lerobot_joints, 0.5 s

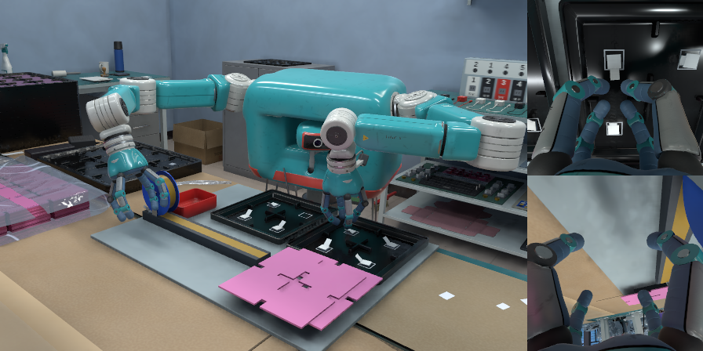R joints 91 47 -71 66 111 -72 -72, 617 -146 837, 7 45 -89, -32 86 41, 87, tips 0 -50 123, 51 0 123, 0 50 123, -50 0 123. L joints 82 61 -65 120 103 -97 23, 362 206 807, -21 5 -98, -56 81 16, 22, tips 0 18 123, 18 0 123, 0 -17 123, -18 0 123. Torso joints 272. Base. Camera 1293 535 1219, -82 -48 -31, -51 86 2
{"right_j1.pos": 90.5, "right_j2.pos": 46.7, "right_j3.pos": -71.4, "right_j4.pos": 66.0, "right_j5.pos": 111.3, "right_j6.pos": -72.0, "right_j7.pos": -72.3, "right_grip.pos": 69, "right_thumb_x.pos": 0.0, "right_thumb_y.pos": -50.2, "right_thumb_z.pos": 123.0, "right_index_x.pos": 51.1, "right_index_y.pos": 0.0, "right_index_z.pos": 123.4, "right_middle_x.pos": 0.0, "right_middle_y.pos": 49.9, "right_middle_z.pos": 123.0, "right_ring_x.pos": -50.1, "right_ring_y.pos": 0.0, "right_ring_z.pos": 123.1, "left_j1.pos": 81.9, "left_j2.pos": 60.6, "left_j3.pos": -65.0, "left_j4.pos": 120.4, "left_j5.pos": 103.3, "left_j6.pos": -96.6, "left_j7.pos": 23.2, "left_grip.pos": 17, "left_thumb_x.pos": 0.0, "left_thumb_y.pos": 17.8, "left_thumb_z.pos": 122.9, "left_index_x.pos": 17.6, "left_index_y.pos": 0.0, "left_index_z.pos": 123.3, "left_middle_x.pos": 0.0, "left_middle_y.pos": -17.4, "left_middle_z.pos": 122.9, "left_ring_x.pos": -17.7, "left_ring_y.pos": 0.0, "left_ring_z.pos": 122.8, "t1.pos": 272.1, "forward.pos": 0.0, "left.pos": 0.0, "turn_left.pos": 0.0}

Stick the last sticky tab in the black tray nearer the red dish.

{"right_j1.pos": 103.1, "right_j2.pos": 36.6, "right_j3.pos": -83.7, "right_j4.pos": 69.3, "right_j5.pos": 108.2, "right_j6.pos": -76.5, "right_j7.pos": -6.6, "right_grip.pos": 62, "right_thumb_x.pos": 0.0, "right_thumb_y.pos": -46.6, "right_thumb_z.pos": 123.0, "right_index_x.pos": 43.2, "right_index_y.pos": 0.0, "right_index_z.pos": 123.3, "right_middle_x.pos": 0.0, "right_middle_y.pos": 42.8, "right_middle_z.pos": 123.0, "right_ring_x.pos": -42.8, "right_ring_y.pos": 0.0, "right_ring_z.pos": 123.0, "left_j1.pos": 81.8, "left_j2.pos": 60.5, "left_j3.pos": -65.1, "left_j4.pos": 120.4, "left_j5.pos": 103.2, "left_j6.pos": -96.5, "left_j7.pos": 23.1, "left_grip.pos": 17, "left_thumb_x.pos": 0.0, "left_thumb_y.pos": 18.0, "left_thumb_z.pos": 122.8, "left_index_x.pos": 17.1, "left_index_y.pos": 0.0, "left_index_z.pos": 122.6, "left_middle_x.pos": 0.0, "left_middle_y.pos": -17.8, "left_middle_z.pos": 123.0, "left_ring_x.pos": -18.0, "left_ring_y.pos": 0.0, "left_ring_z.pos": 122.9, "t1.pos": 273.8, "forward.pos": 0.0, "left.pos": 0.0, "turn_left.pos": 0.0}
